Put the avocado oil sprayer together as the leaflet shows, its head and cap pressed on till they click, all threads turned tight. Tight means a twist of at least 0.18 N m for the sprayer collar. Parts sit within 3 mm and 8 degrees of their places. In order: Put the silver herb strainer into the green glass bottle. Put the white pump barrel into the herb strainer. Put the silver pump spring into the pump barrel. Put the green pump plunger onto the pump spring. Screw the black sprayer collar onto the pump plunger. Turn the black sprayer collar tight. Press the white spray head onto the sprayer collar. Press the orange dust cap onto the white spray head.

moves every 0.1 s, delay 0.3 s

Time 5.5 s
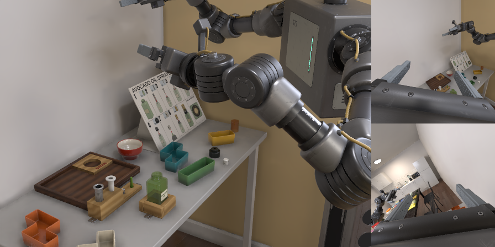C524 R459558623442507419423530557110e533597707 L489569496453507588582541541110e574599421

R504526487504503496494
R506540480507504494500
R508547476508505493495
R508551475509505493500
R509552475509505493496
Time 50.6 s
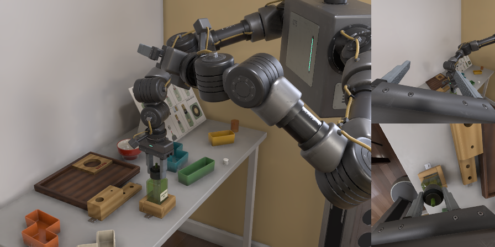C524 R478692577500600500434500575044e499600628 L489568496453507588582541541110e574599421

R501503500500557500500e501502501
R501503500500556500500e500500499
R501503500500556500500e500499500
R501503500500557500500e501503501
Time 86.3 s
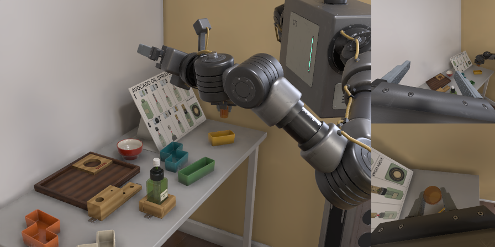C524 R540692722505576565600500492038e610652682 L489569496453507588582541541110e574599421

R455491460499481500500e471510489
R455490460500480500500e470508490
R456490459499480500500
R457490457500480500500
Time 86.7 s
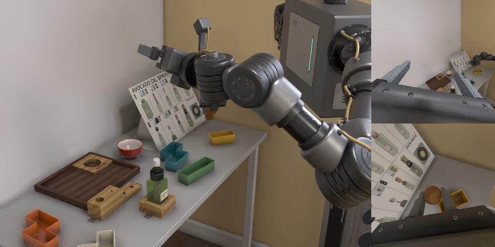C524 R522688706487576563598500520038e599655679 L489568496453507588582541541110e574599421

R460490456499480500500
R462490454500480500500
R465490454499480501500
R468490452500480501500
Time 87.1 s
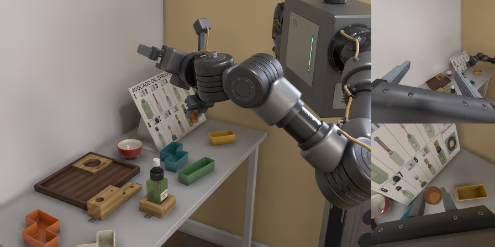C524 R505684689471576557589499546038e587658675 L489569496453507588582541541110e574599421

R471489450499479500500
R474489449500480500500
R476490448500480500500
R479490447500480500500
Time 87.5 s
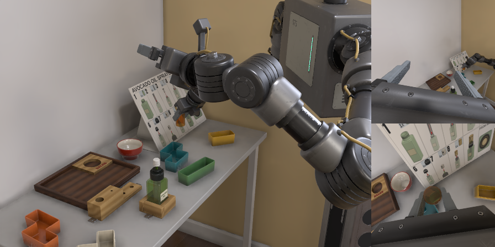C524 R491680669456577547572500569038e577660668 L489569496453507588582541541110e574599421

R482490445499480500500e484505470
R485489443499480501500e485505468
R487488442500480501500e486504469
R490488441500480500500e488503469
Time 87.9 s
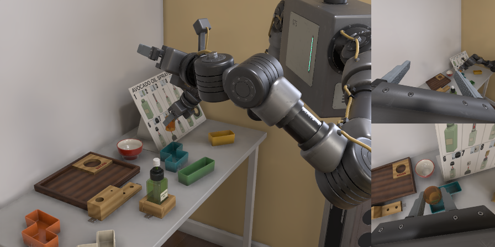C524 R483676648445577533551500586038e570662659 L489569496453507588582541541110e574599421

R493489440500480500500e490502467
R494489439499480500500
R495489440500480501500
R496489439500480501500
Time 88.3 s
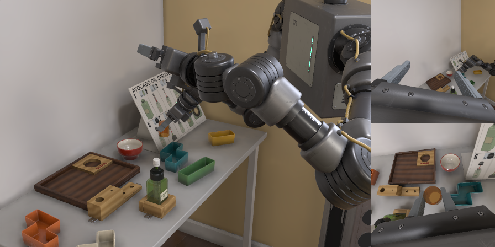C524 R479671624438576516525500597038e565663646 L489568496453507588582541541110e574599421

R497490440500480500500
R496489440499480500500
R497489442499481500500e487495477
R497494451500484501500e486493490
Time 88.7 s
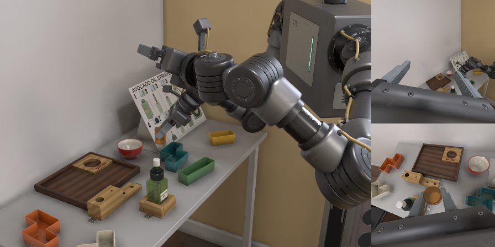C524 R477667600435576499497499600038e560662633 L489569496453507588582541541110e574599421

R498500462500487501500e485494499
R499505479499491500500e486496509
R500508492e490497516
R500506499e494498513
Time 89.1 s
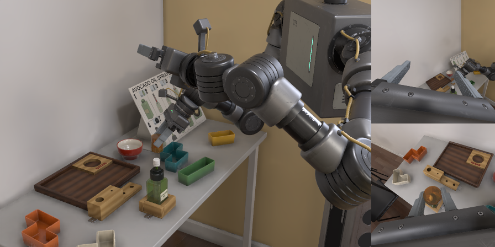C524 R476665579436575484475499597038e554660627 L489569496453507588582541541110e574599421

R500503501e497500505
Re500501500
hold
hold
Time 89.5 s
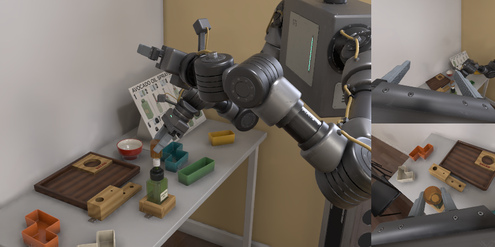C524 R476667577437576481471500596038e551659631 L489568496453507588582541541110e574599421

hold
R500509499500500501500
R500519498
R499527501
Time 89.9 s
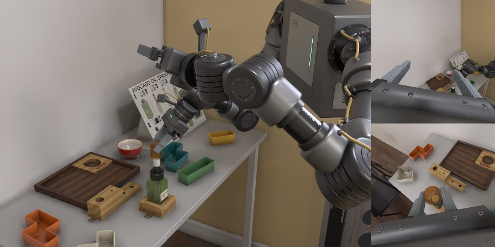C524 R476667577437576481471500596038e552659631 L489569496453507588582541541110e574599421

R499529502
R500524503
R501517502
R502512500
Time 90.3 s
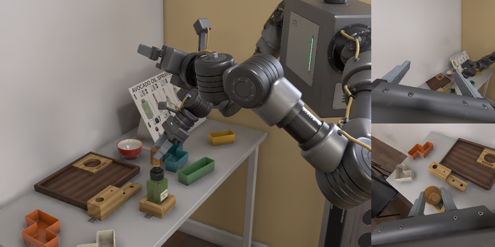C524 R476676577436575482472499596038e535648653 L489569496453507588582541541110e574599421

R501513501500500499500
R499512501
R500515501
R500515501
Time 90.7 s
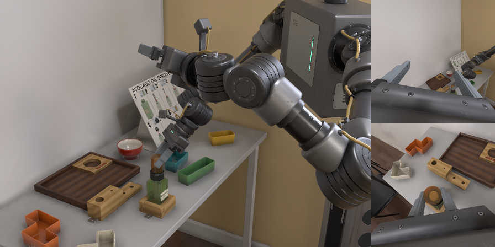C524 R476680577436575481471500596038e530641659 L490568496453507588582541541110e574599421

hold
hold
hold
hold
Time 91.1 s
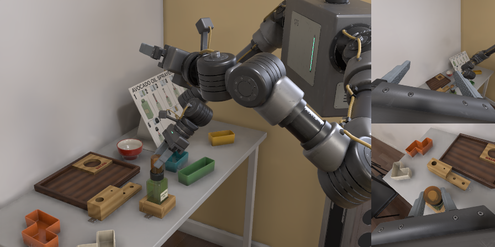C524 R476680577436574481472500596038e529640660 L490568496453507588581541541110e574599421

R500507501
R500499501
R500495500
R500491501
hold
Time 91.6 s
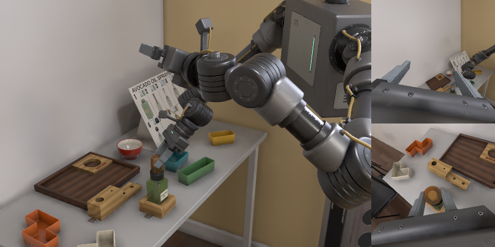C524 R476680577436574481471500596038e530642659 L490569496453507588582541541110e574599421

R502495501
hold
hold
hold
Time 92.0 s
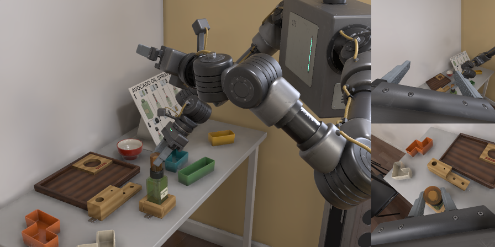C524 R476678577437575480471501596038e532644657 L489568496453507588582541541110e574599421

hold
R501500500
R501504500
R500508500501500500516
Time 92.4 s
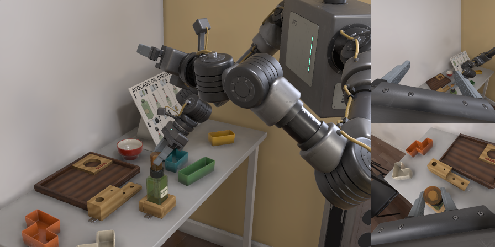C524 R476678577437575480471501596038e533645656 L489569496453507588582541541110e574599421

R500507501
hold
hold
hold
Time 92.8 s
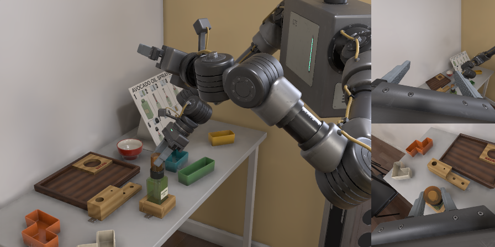C524 R476680577437575481471500596046e530642658 L489568496453507588582541541110e574599421

hold
R500501500
hold
hold
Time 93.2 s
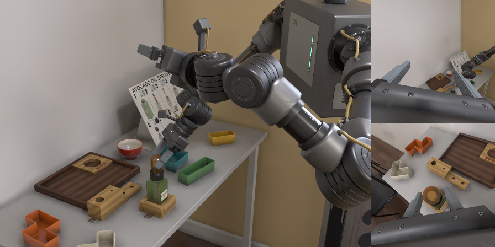C524 R476680577437575481471500596054e531643658 L489568496453507588582541541110e574599421

hold
R500486499
R500473499
R501477500
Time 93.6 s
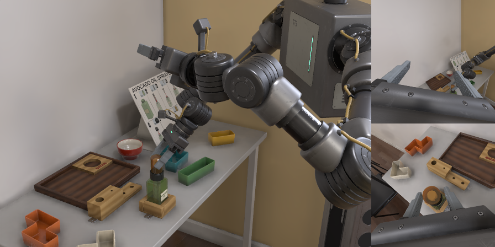C524 R476680577437575481471500596054e530643658 L489569496453507588582541541110e574599421

R501491501e524520479
Re516511495
hold
R500499502e510504504
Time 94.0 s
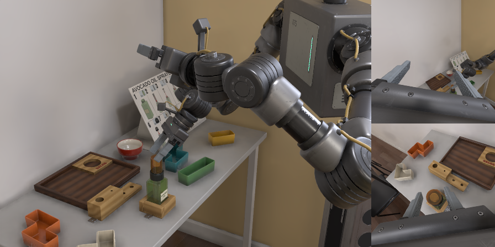C524 R476673577437575481471500596054e540653647 L489569496453507588582541541110e574599421

R503487500499500501504e525513486
R509470501e545524451
R517457503500500500513e552521427
R529458508e553513429
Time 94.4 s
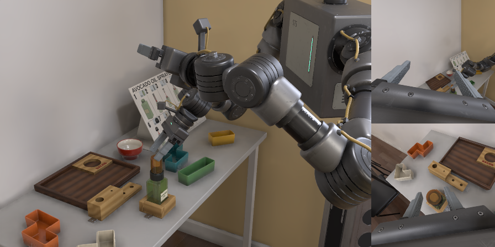C524 R476673577437576481471500596054e544655646 L489568496453507588582541541110e574599421

R534468511501501500503e544506450
R529486512
R518498509
R509502505
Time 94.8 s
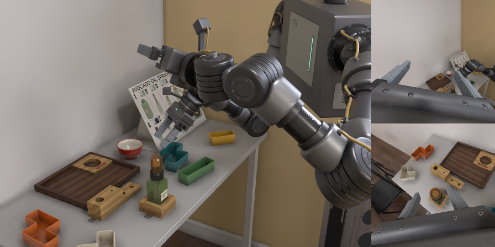C524 R484658579438576480470501595070e568663618 L489569496453507588582541541110e574599421

hold
hold
hold
hold
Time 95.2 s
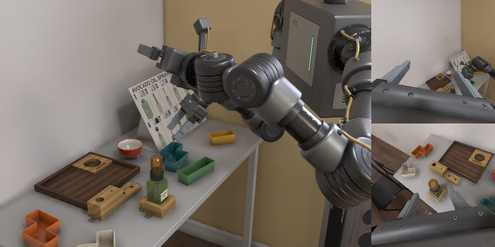C524 R491656582437576481471500596070e573664618 L489568496453507588582541541110e574599421

hold
hold
hold
hold
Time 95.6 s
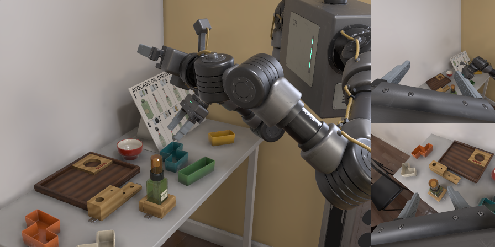C524 R491656581437576481471500596070e573664618 L489569496453507588582541541110e574599421

R500500500
hold
hold
hold
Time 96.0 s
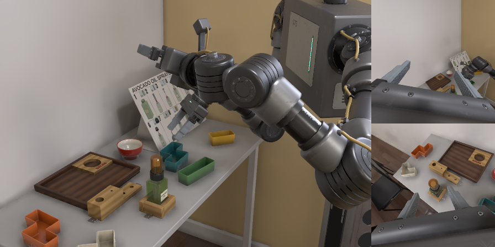C524 R491656582437576481471500596070e573664618 L489569496453507588582541541110e574599421

hold
hold
hold
hold
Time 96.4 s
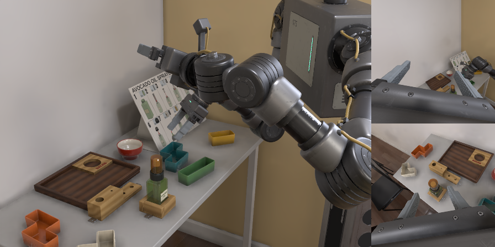C524 R491656582437576481471500596070e573664618 L489569496453507588582541541110e574599421

hold
hold
hold
hold
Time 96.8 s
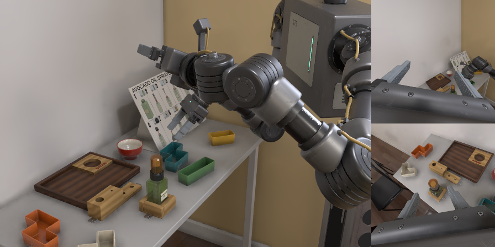C524 R491656582437576481471500596070e573664618 L489569496453507588582541541110e574599421

done
